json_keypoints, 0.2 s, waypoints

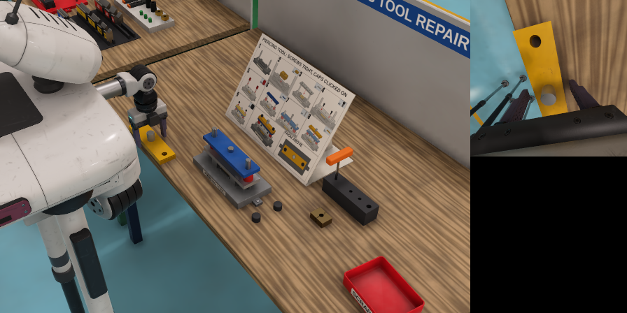R 522 403 24, 0 0 -100, 100 0 0, 78. Base. Camera -26 -871 1140, 42 62 -66, 82 -57 -1
{"arm": {"points": [521.7, 403.4, 144.4, 472.9, 403.0, 24.2, 571.1, 402.8, 24.5]}, "base": [0.0, 0.0, 0.000]}

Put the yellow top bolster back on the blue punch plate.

{"arm": {"points": [521.6, 403.3, 134.4, 472.9, 403.0, 14.2, 571.1, 402.8, 14.5]}}
